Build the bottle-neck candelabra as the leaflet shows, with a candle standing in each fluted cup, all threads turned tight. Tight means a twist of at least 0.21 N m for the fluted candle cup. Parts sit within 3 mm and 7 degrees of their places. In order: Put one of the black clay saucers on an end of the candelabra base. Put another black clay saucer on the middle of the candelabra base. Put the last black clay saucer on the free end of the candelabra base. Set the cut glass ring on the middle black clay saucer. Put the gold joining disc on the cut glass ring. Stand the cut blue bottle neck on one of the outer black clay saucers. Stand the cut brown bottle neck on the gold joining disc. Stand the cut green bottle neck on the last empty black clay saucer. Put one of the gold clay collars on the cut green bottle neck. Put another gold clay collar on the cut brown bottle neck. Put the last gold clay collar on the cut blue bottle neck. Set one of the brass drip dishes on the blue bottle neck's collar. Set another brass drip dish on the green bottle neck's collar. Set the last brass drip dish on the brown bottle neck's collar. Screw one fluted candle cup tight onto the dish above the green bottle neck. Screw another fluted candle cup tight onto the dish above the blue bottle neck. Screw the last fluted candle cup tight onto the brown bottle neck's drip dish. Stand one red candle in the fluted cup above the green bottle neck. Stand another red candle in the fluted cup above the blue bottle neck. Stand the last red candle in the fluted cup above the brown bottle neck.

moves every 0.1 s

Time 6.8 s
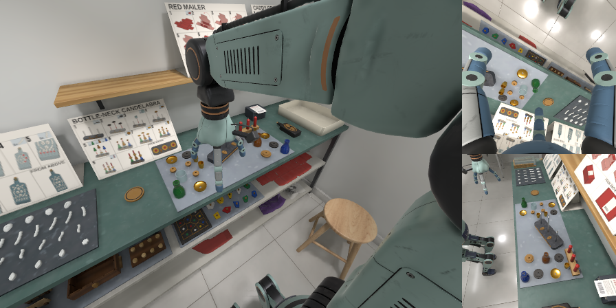C541 R487580335500600500418500443142t500418647i571541647m429541647e538510263 E466540

hold
R500498500
R500493500e500493500
R500486500e500486499
R500480500e500481499
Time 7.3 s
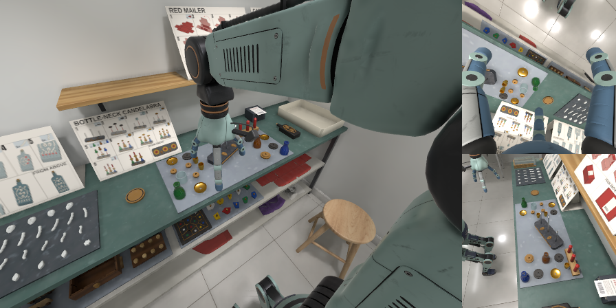C541 R487579335500600500418500443142t500418647i571541647m429541647e538511264 E466540

R500476500e500480500
R500474500e500480500
R500477501e500480500
R500480501e500480500
R499480500e500479500
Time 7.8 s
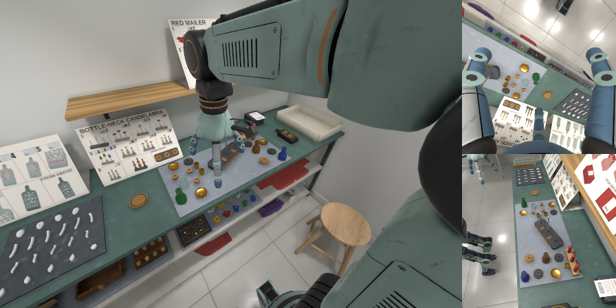C541 R487578336500600500418500443142t500418647i571541647m429541647e538511264 E466540

R499478500e500479500
R500478501e500479500
R500480501e500479499
R500481500e501478499
R500480500e501477499
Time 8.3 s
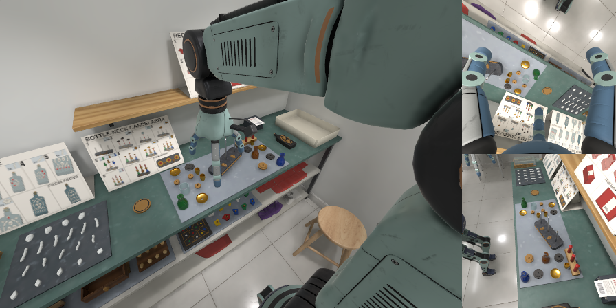C541 R486577337500600500418500443142t500418647i571541647m429541647e537511265 E466540

R500480500500500500500e500477499
R500483500e500477500
R500490500e500479501
R500498500e499488501
hold
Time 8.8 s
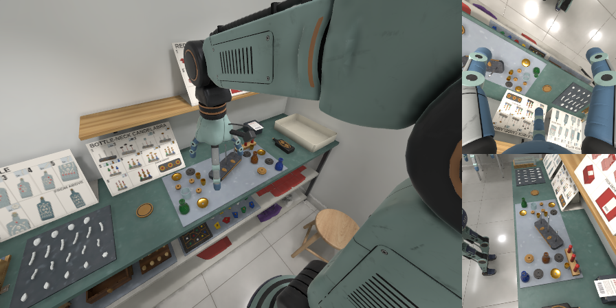C541 R486582337501600500418500443142t500418647i571541647m429541647e537510265 E466540

hold
hold
hold
hold
B502498500
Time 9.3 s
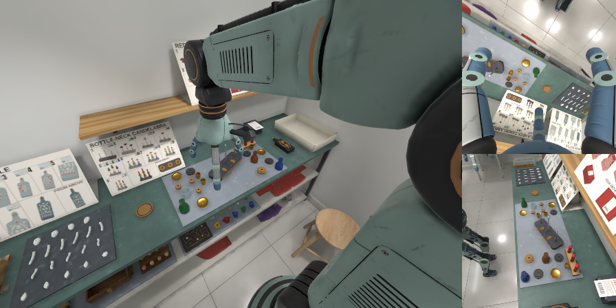C541 R486581337500600500418500443142t500418647i571541647m429541647e537510265 E466540

B505493500
B509488500
B514483499
R500500502 B518478499
B520474499
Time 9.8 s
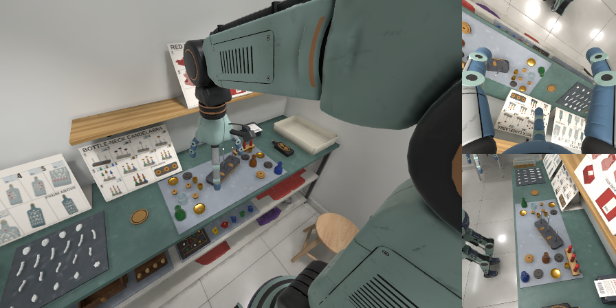C541 R486581337500600500418501443142t500418647i571541647m429541647e537510264 E466540

B523471500
B525468499
B526466499
B528464499
B529463499
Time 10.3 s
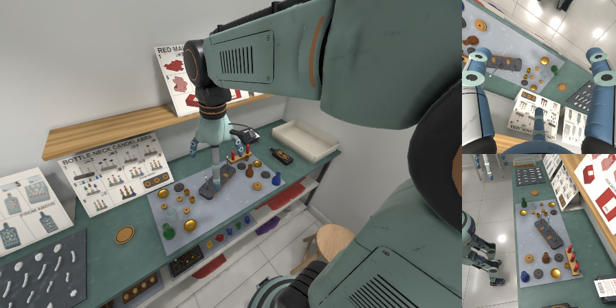C541 R486581337500600500418500443142t500418647i571541647m429541647e536510263 E466540

B528464499
B528465499
B526466499
B524468499
B522471500
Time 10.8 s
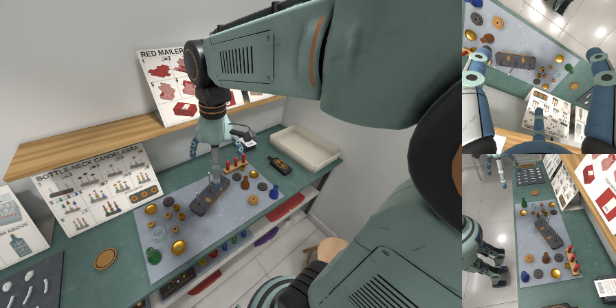C541 R486581337500600500418500443142t500418647i571541647m429541647e536510263 E466540

B520475500
B517480499
B513484499
B509488500
B505493500
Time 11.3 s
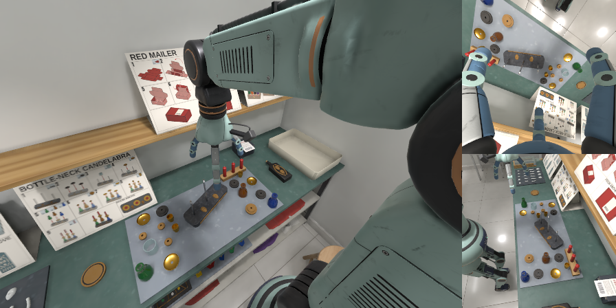C541 R486581337500600500418500443142t500418647i571541647m429541647e537510264 E466540

hold
hold
hold
hold
hold
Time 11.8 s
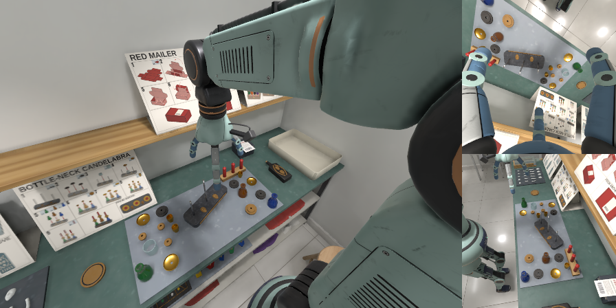C541 R486581337500600500418500443142t500418647i571541647m429541647e537510265 E466540

E505507
E522526
E542551
E554565
E548557
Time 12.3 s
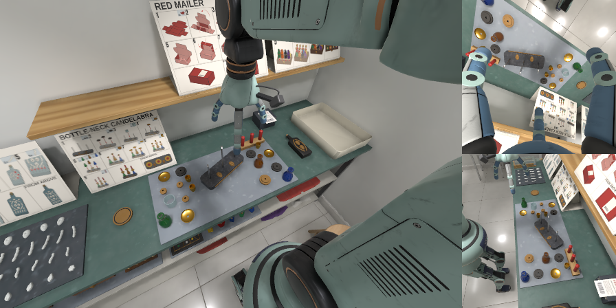C552 R504577340500600500410500457142t500418647i571541647m429541647e542506260 E476552

hold
hold
hold
hold
hold
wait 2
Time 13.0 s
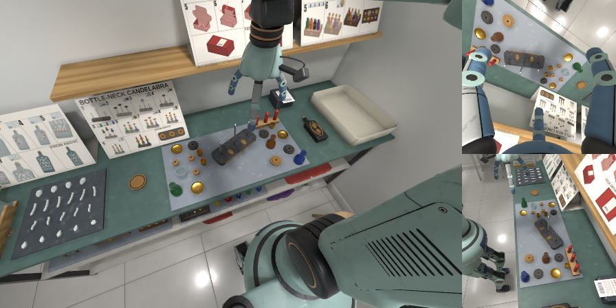C557 R512575340500600500407500464142t500418647i571541647m429541647e544504258 E480557

R503505502t500511500i491495500m509495500
R508512504t500512500i490494500m510494500
R515523509500501500500t500511500i491495500m509495500
R521532512t500507499i491495499m509495499
R526538515500502500500t500506500i491495500m509495500
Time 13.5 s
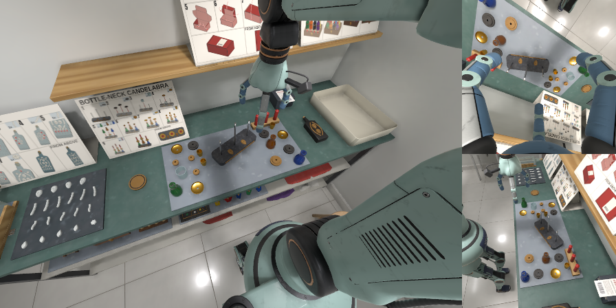C557 R520587345500600500406500465117t500433647i557533647m443533647e543504261 E480557

R528541517t500505500i491495500m509495500
R529542517501502499500t500506500i490494500m510494500
R529542517501502499500t500507500i490494500m510494500
R529542518501502500500t500508500i490494500m510494500
R528542518500503500500t500508500i496498500m504498500
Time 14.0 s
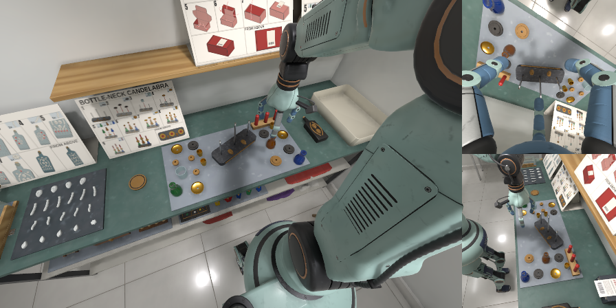C557 R535610355499600500405499469088t500443647i543525647m457525647e541506275 E480557

R528542518t500508500i496498500m504498500
R528542518501502499500t500508500
R528542518501502499500t500498500i497498500m503498500
R528543518501502499500t500508499i485491497m515491497
R528543518501502499500t500504499i496497499m504497499
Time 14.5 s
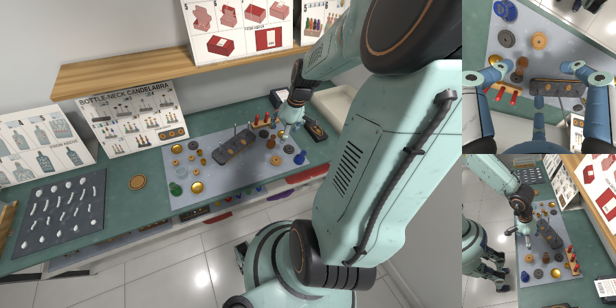C557 R551634364500600499404499472069t500452646i534520646m466520646e544513295 E480557

R527542518501502500500t500514498i487493497m513493497
R528543518501503500500t500500501i507504501m493504501
R528544518t500498501
R527544517501502499500
R525544517501502499500
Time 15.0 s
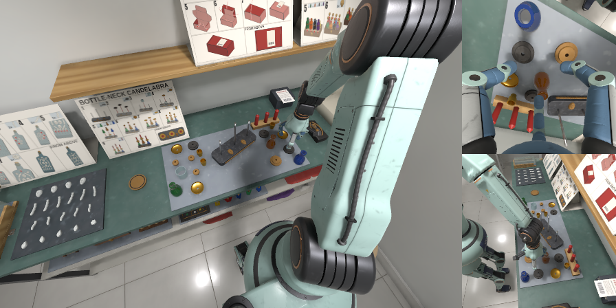C557 R566658374499600499403499476074t500454647i539522646m461522646e552527316 E480557

R523541516
R519536513501501500500
R512526508
R505515503
R501507501
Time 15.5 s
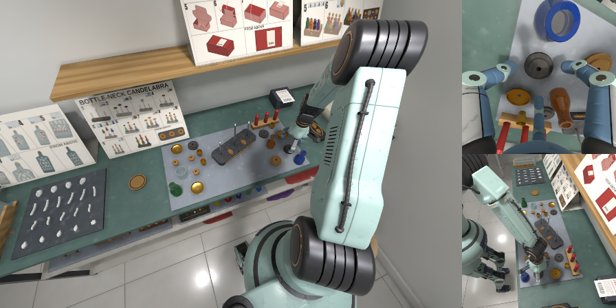C557 R573673378499600500403499477075t500454647i539523646m461523646e558539327 E480557

R500502500500500499500
R500500500
hold
R500501500
R500503500
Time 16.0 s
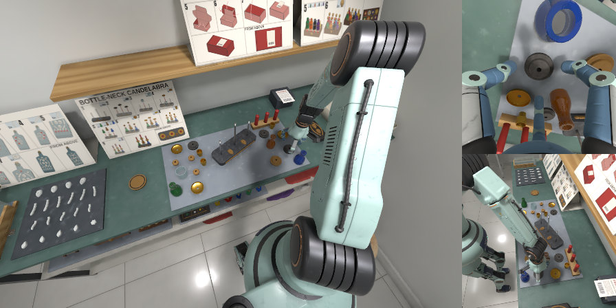C557 R573673378500600500403500477075t500454647i539523646m461523646e558539328 E480557

R500504500
R501505500
R501505500
R500506500
R500506500
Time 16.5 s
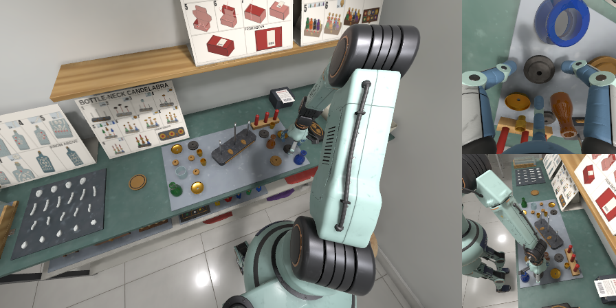C557 R573676378500600500403500477075t500454647i539523646m461523646e559541329 E480557

R500506500
R500505500
R500505500
R500505500
R500505500
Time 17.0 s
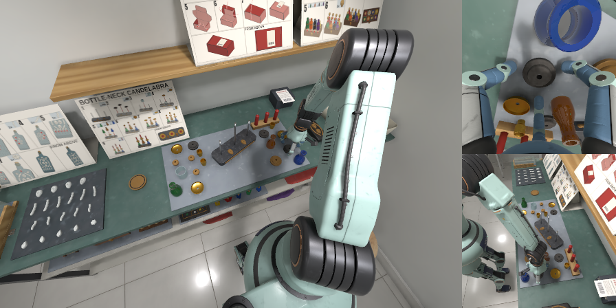C557 R573679378500600500403500477075t500454647i539523646m461523646e559543330 E480557

R500505500
R500506500
R500506500
R500505500
R500505500
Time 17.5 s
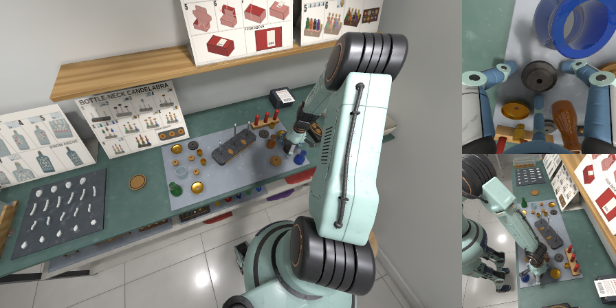C557 R573682378500600500403500477075t500454647i539523646m461523646e559545332 E480557

R500505500
R500500500
hold
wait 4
Rt500504500i497499500m503499500
Rt500505500i496498500m504498500
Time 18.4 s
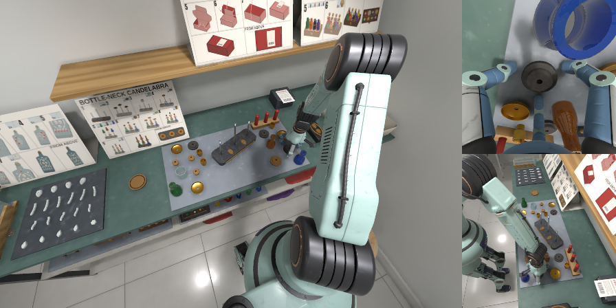C557 R573682378500600500403500477073t500456647i539522646m461522646e559546332 E480557

R500501500t500505500m504498500
Rt500505500i496498500m504498500
Rt500505500i496498500m504498500
Rt500505500m504498500
Rt500505500i496498500m504498500
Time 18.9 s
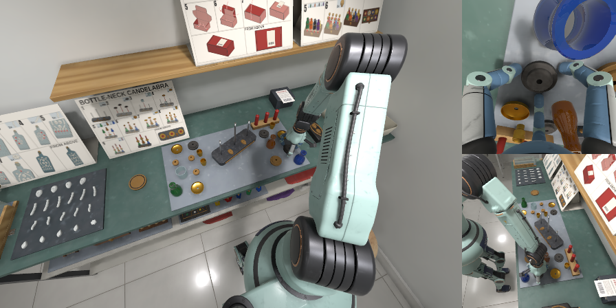C557 R573682378500600500403500477063t500463647i536521646m465520647e559546332 E480557

Rt500506500i496498500m504497500
Rt500506500i496497500m504497500
Rt500506500i496497500m504497500
Rt500507499i496497500m504498500
Rt500507499i496498500m504498500
Rt500504498i497499499m503499499
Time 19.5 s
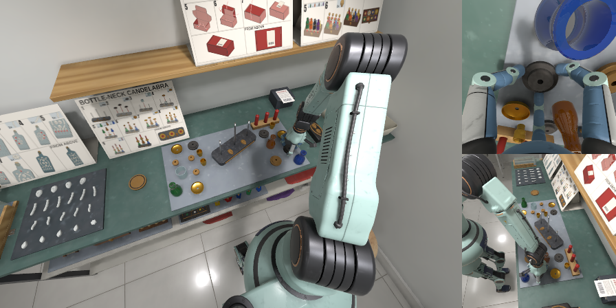C557 R573682378500600500403500477053t500468647i532518647m470517647e559545332 E480557

Rt500508497i491495497m509495497
Rt500513495i484492494m516491494
Rt500515495i482490494m518490494
hold
Ri484490495
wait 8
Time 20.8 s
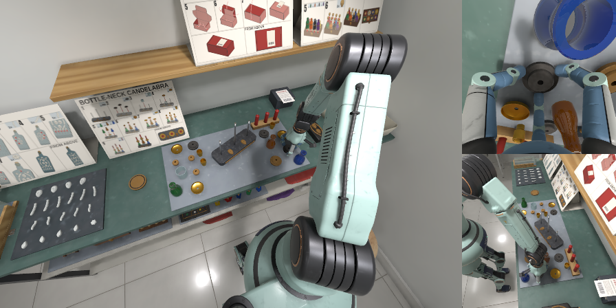C557 R573682378500600500403500477051t500469646i530518646m470517646e559546332 E480557

R500494499
R498486500
R493473503
R487463506
R479458509
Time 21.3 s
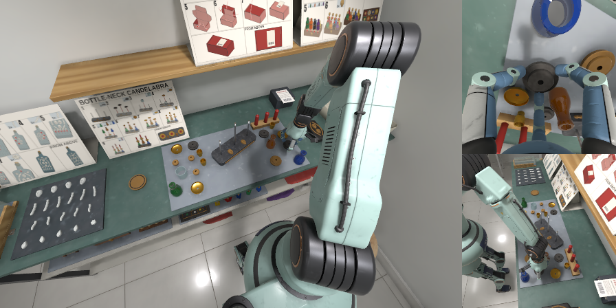C557 R570671379500600500403500478051t500469646i530518646m471517646e556539327 E480557

R473458511
R469458512
R467460511
R463464511
R459468513
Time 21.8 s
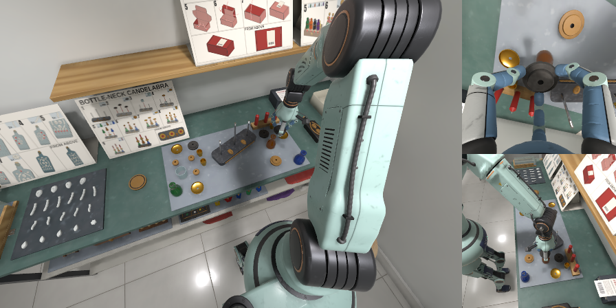C557 R552649385500600500403501478051t500469646i530518646m471517646e546529319 E480557

R456476514
R453482516500500501500
R452490517
R452495517
R460501515
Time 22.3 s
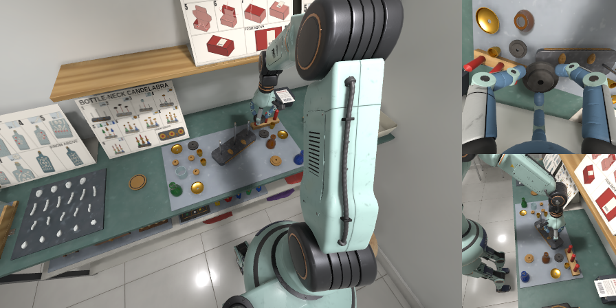C557 R526640393500600500403500478051t500469646i530518646m471517646e536530320 E480557

R471505511
R484508506
R494508503t500513496i483490494m518491493
hold
hold
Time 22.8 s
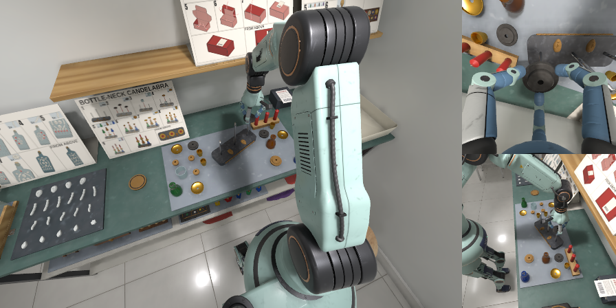C557 R518644397500600500403500478051t500469646i530518646m471517646e532534323 E480557

R500500499
hold
hold
R500502500
R500504499
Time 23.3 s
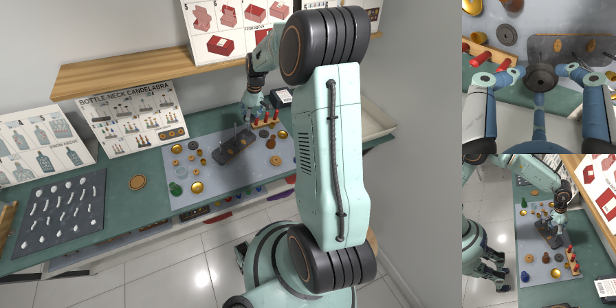C557 R518644396500600500403500478051t500469646i531518646m471517646e532534323 E480557

R500505498
R500505499
R500505500
R500504500
R500504500
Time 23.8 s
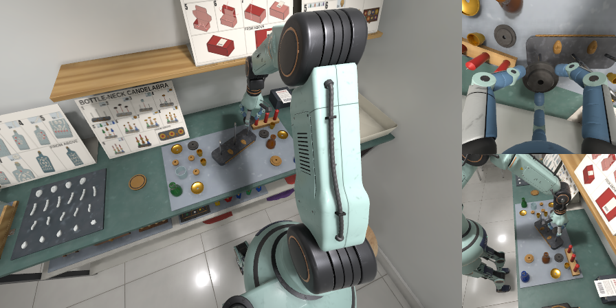C557 R518647396500600500403500478051t500469646i531518646m471517646e532535324 E480557

R500504500
R500504500
R500504500
R500504500i482491494m517490494
R500504500
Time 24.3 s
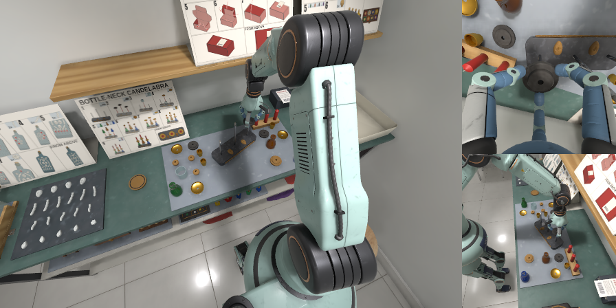C557 R518649396500600500403500478051t500469646i530518646m471517646e531536324 E480557

R500504500
R500504500
R500504500
R500503499
hold
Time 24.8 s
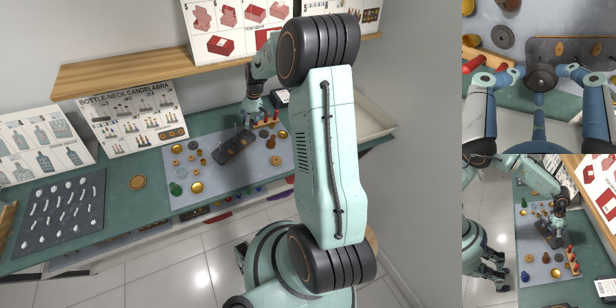C557 R518651396500600500403500478051t500469646i530518646m471517646e531537325 E480557

hold
R500503500
R500507500
R500514500
R500520500
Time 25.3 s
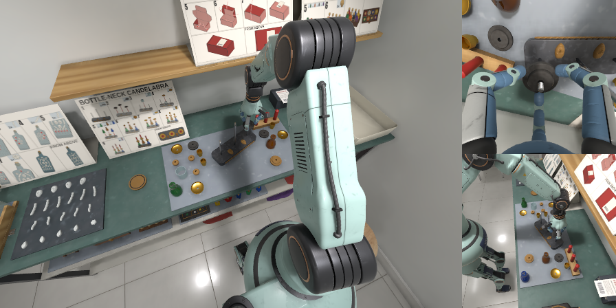C557 R518656396500600500403500478051t500469646i530518646m471517646e531539327 E480557

R500526500500501500500
R500530501
R500528500
R500523500
R500515500
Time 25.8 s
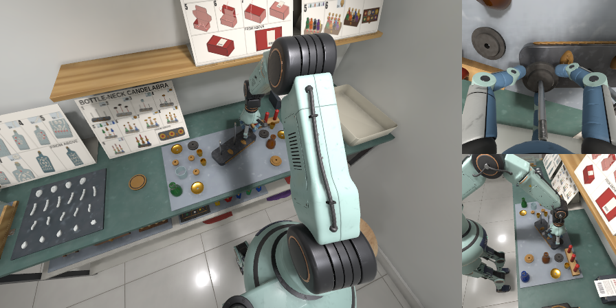C557 R518670396500600500402500478051t500469646i530518646m471517646e530546332 E480557

R500509500t500509498i487493496m514493496
R500504500t500503499i495497499m505497499
Rt500499500i501501500m499500500
R500500500t500497500i503502500m497502500
Rt500495500i504503500m496503500
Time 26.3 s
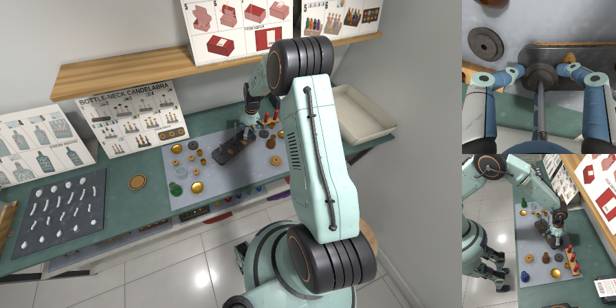C557 R518671396500600500402500478056t500466647i532519646m468518647e530548333 E480557

Rt500492500i506503500m495503500
Rt500494500i502501500m497502500
hold
Ri499499500
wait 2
R501495500t500497500i502501500m498501500
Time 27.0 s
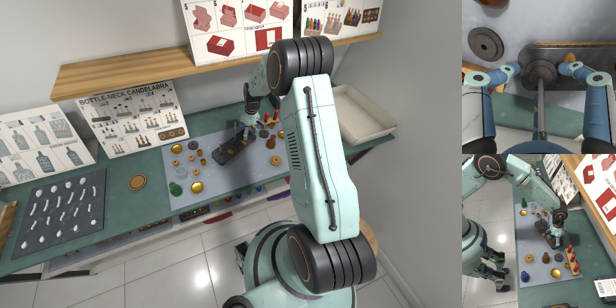C557 R518671396500600500402500478065t500460647i535521646m465521647e530548333 E480557

R504489500500499500500
R514487502501495500500
R526489505502492499500
R537497510502489499500
R543506514503488499500
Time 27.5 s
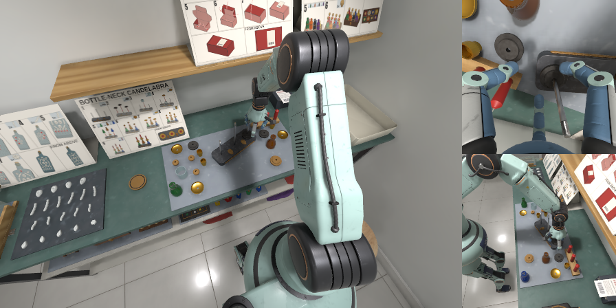C557 R528667399500600502405501468069t500457647i537522646m463521647e535545332 E480557

R539516515502490499500
R529521513501494499500
R516520508501497499500
R506515503
R502508500
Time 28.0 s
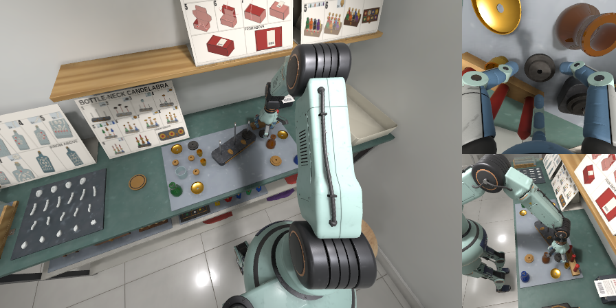C557 R542676404501600505410503458069t500457647i537522646m463521647e542552337 E480557

hold
R500500500
hold
R500501500
R500506500
R500511500t500505500i496497500m504497500
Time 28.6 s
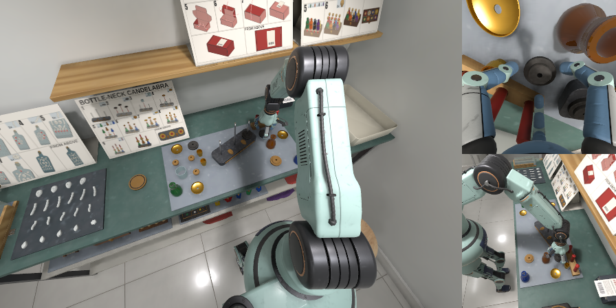C557 R542678404501600505409503458069t500457647i537522646m463521647e542553338 E480557

R500513500
R500512500501501500500t500505500m504497500
R500508500t500505500i496498500m505498500
Rt500505500i496498500m504498500
Rt500505500m504498500
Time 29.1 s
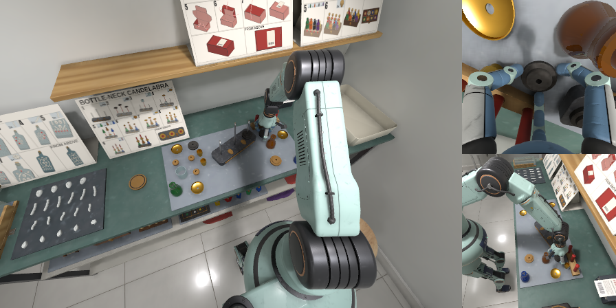C557 R542682404501600505409503458056t500465647i533519646m470518647e542556340 E480557

Rt500501500m504497500
Rm500499500
hold
Ri500500501m499500500
Rt500506498i495497499m508495498
Rt500511497i488493497m515492495
Rt500515496i483490495m519489493
R500501501i482490495m516490494
